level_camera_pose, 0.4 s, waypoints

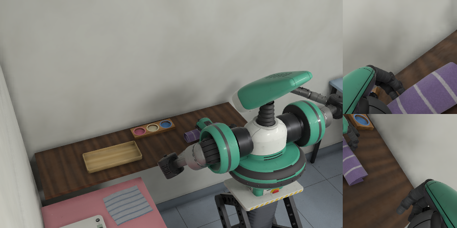R 410 1264 1721, 0 100 1, -81 -1 58, 18, tips 15 24 125, 15 70 126, 7 43 74, -10 40 66, -21 39 60. L 181 1370 1651, -19 90 40, 37 45 -82, 41, tips 15 -17 125, 24 -74 126, 6 -73 125, -10 -40 66, -21 -39 59. Base. Camera 1403, 0 61 80, 100 0 0
R602816680500600501419499558018t500500500i500500500m500500500r500500500l500500500 L545842663481590540537545418041t500500500i500500500m500500500r500500500l500500500 B500500500

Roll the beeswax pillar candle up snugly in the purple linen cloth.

Rt500500499l501500499 L545842663486594531539534414024t503465490i498518496m499516495r500500497l500500497
